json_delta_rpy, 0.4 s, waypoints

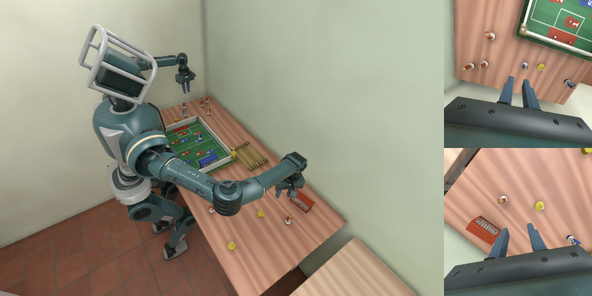R 469 -518 153, -2 -3 -100, -89 46 0, 39. L 458 395 204, 0 -1 -100, -100 -6 0, 19. Base. Camera -17 -766 925, 39 58 -72, 84 -54 1

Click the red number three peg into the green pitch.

{"right": {"position": {"x": 1.4, "y": -67.2, "z": -50.0}, "rotation": {"roll": 1.8, "pitch": -0.9, "yaw": -10.1}}, "left": {"position": {"x": 0.2, "y": 0.0, "z": 0.0}, "grip": 0.18}, "base": {"forward": 0.0, "left": 0.1, "turn_left": 0.0}}
